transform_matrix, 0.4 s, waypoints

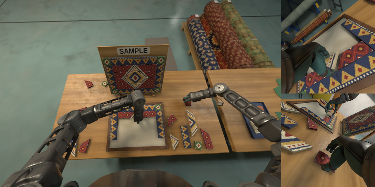R 433 -394 841, -1 0 -100, 3 100 0, 55, tips 15 12 125, 24 82 126, 7 82 125, -10 40 66. L 322 27 849, 21 1 -98, 98 3 21, 45, tips 15 -16 124, 24 -76 125, 7 -76 125, -10 -42 56. Base. Head 0 69. Camera 216 0 1567, 36 0 -93, 0 -100 0
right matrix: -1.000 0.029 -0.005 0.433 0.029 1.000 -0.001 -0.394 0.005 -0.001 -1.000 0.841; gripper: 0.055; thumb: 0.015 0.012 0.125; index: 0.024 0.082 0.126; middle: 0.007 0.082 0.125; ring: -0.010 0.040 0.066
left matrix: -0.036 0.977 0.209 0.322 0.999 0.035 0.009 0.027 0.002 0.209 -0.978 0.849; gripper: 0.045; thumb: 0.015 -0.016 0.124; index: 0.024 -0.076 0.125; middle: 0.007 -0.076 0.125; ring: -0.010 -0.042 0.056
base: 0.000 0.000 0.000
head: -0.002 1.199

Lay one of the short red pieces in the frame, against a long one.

right matrix: -1.000 0.029 -0.005 0.433 0.029 1.000 -0.001 -0.394 0.005 -0.001 -1.000 0.823; thumb: 0.015 0.011 0.125; middle: 0.007 0.082 0.126; ring: -0.010 0.040 0.065
left matrix: -0.041 0.977 0.207 0.320 0.999 0.040 0.008 0.029 0.000 0.207 -0.978 0.837; gripper: 0.030; thumb: 0.016 -0.031 0.122; index: 0.023 -0.068 0.124; middle: 0.006 -0.069 0.123
